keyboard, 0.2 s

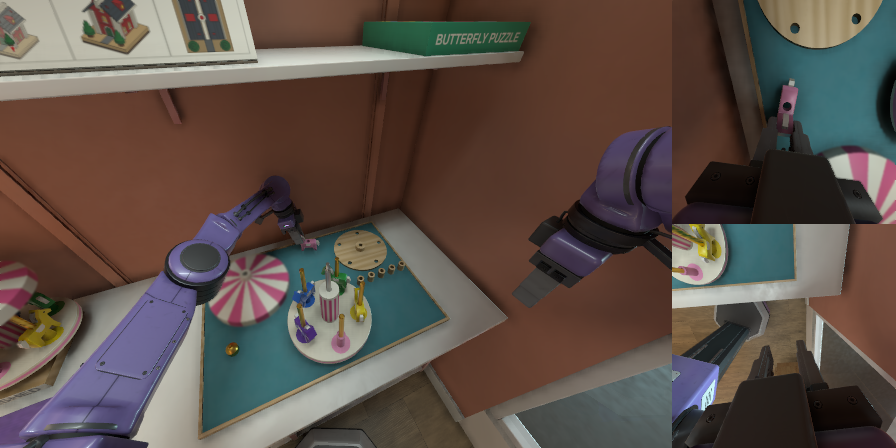R 311 313 192, 0 100 0, 88 0 48, 35. L -133 576 562, 24 97 2, 6 0 -100, 21. Base. Camera 1426, 0 67 74, 100 0 0

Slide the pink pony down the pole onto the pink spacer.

L> r1 x10
